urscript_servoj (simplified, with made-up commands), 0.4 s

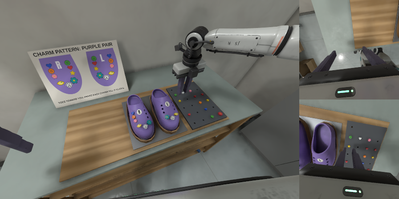R joints 102 37 -109 85 -83 80 33, 534 -229 927, 3 -4 -100, 23 -97 5, 25. L joints 107 94 -85 135 -75 106 -124, 271 368 1022, 0 0 -100, 22 -98 0, 110. Torso joints 368. Base. Head -7 49. Camera 147 -10 1334, 65 -8 -76, -12 -99 0
right: servoj([1.7758, 0.6484, -1.9048, 1.4844, -1.4431, 1.3886, 0.5715])
right: rq_move(206)
left: servoj([1.8669, 1.6373, -1.4905, 2.3589, -1.3123, 1.8458, -2.1607])
left: rq_move(36)
set_torso([0.368])
set_base([0.000, 0.000, 0.0000])
set_head([-0.1216, 0.8588])

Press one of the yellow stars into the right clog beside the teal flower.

right: servoj([1.6680, 0.6452, -1.9139, 1.4169, -1.4552, 1.3068, 0.5256])
set_base([0.000, 0.000, -0.0001])
set_head([-0.1226, 0.8588])
